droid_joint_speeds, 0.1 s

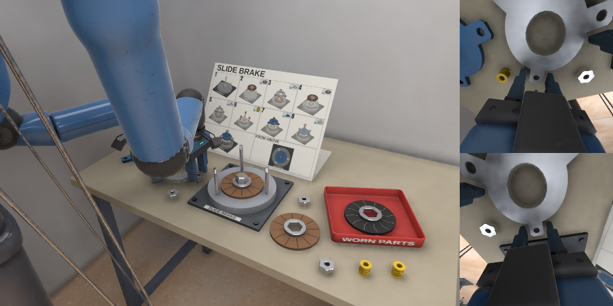R joints -37 10 79 0 -89 -60, 415 34 28, 0 0 -100, 99 12 0, 41. L joints -17 -14 105 0 -91 -6, 337 138 28, 0 0 -100, -38 -92 0, 41. Torso joints 830. Base. Camera -140 -574 586, 65 56 -52, 63 -77 -4

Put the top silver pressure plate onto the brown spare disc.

[0.00, 0.00, 0.00, 0.00, 0.00, 0.00, 0.57, 0.00, 0.00, 0.00, 0.00, 0.00, 0.00, 0.56, 0.000, 0.000, 0.000, 0.00]
